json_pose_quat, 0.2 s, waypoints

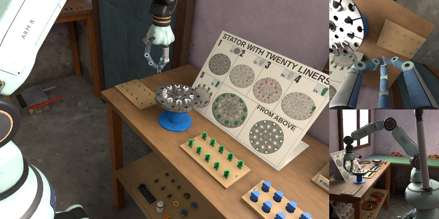R 507 154 150, 0 0 -100, 9 100 0, 8, tips 0 -11 146, 10 6 147, -11 6 146. Base. Camera 16 -510 568, 50 62 -60, 81 -59 7
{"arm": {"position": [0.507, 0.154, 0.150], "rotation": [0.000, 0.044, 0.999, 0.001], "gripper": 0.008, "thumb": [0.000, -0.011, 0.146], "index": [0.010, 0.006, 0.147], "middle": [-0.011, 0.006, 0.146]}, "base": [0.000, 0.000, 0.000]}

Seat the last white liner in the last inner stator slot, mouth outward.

{"arm": {"position": [0.513, 0.115, 0.160], "rotation": [0.004, -0.186, 0.982, -0.001], "gripper": 0.000, "thumb": [0.000, -0.009, 0.146], "index": [0.006, 0.004, 0.144], "middle": [-0.007, 0.005, 0.145]}}
